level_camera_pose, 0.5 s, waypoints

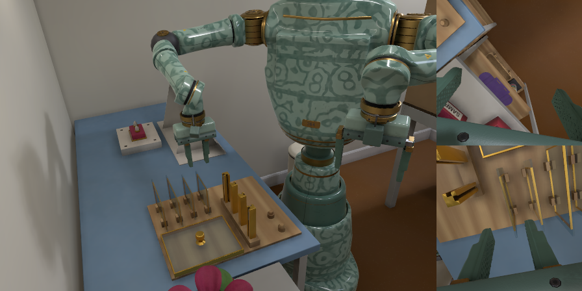R -90 520 836, 2 100 -2, -94 1 -34, 38. L 292 410 593, 0 100 0, 88 0 -48, 110. Base. Camera 685, -3 49 87, 100 6 0
R478630459502600498406501466038 L573602398500600500588500452110 B500500500

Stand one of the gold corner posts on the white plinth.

R497631453502600499407502463038
